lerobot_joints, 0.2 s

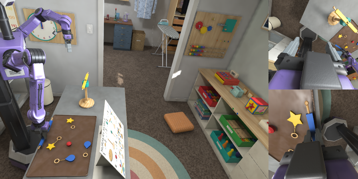R joints 138 47 -57 117 76 -19 -20, 131 -561 52, 1 0 -100, -92 39 0, 17. L joints 131 7 76 81 97 109 -146, 418 -52 453, 0 0 -100, 0 -100 0, 94. Torso joints 816. Base. Camera 230 -1433 992, 45 70 -56, 88 -47 12
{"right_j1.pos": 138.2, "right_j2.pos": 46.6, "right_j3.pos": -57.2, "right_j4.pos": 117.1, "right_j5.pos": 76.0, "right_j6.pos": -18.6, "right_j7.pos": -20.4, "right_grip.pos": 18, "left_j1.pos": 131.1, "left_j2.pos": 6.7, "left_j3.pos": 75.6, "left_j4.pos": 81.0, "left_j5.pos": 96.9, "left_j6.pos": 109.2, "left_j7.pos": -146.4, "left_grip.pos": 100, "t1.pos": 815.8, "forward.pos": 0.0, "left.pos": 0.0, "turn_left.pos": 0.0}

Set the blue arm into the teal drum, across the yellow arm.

{"right_j1.pos": 140.9, "right_j2.pos": 32.7, "right_j3.pos": -63.1, "right_j4.pos": 124.4, "right_j5.pos": 72.3, "right_j6.pos": -27.8, "right_j7.pos": -13.3, "right_grip.pos": 0, "left_j1.pos": 131.0, "left_j2.pos": 6.8, "left_j3.pos": 75.6, "left_j4.pos": 81.0, "left_j5.pos": 96.9, "left_j6.pos": 109.1, "left_j7.pos": -146.4, "left_grip.pos": 100, "t1.pos": 815.9, "forward.pos": 0.0, "left.pos": 0.0, "turn_left.pos": 0.0}
